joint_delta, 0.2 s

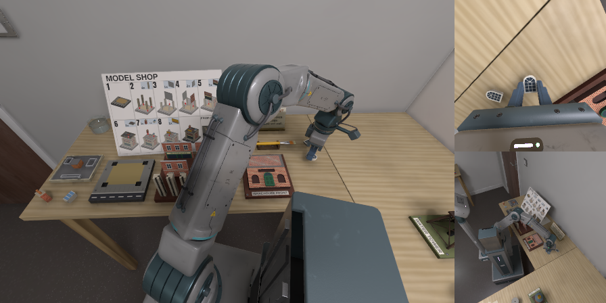R joints 104 37 -27 84 18 64 66, -241 -487 39, 1 0 -100, 36 93 1, 27. Torso joints 357. Base. Head -76 46. Camera -57 72 569, 17 -67 -72, -97 -24 0

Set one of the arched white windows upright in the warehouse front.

R496465515535477493422490 B500500500
